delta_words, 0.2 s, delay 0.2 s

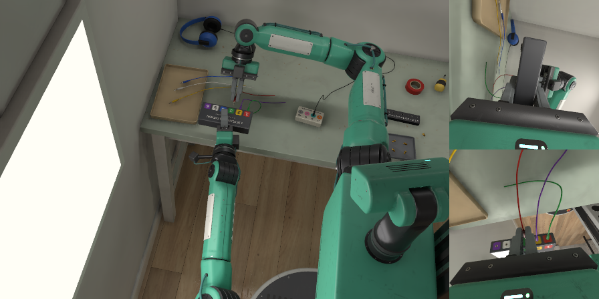R 88 1191 973, -11 86 -50, 98 0 -21, 5. L 52 1197 898, 0 0 100, -1 -100 0, 30. Camera 1314, 4 84 54, 100 -4 0

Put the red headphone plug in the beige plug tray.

R left 4 away 4 cw 1 close 5 L right 1 up 1 tipaway 0 close 30
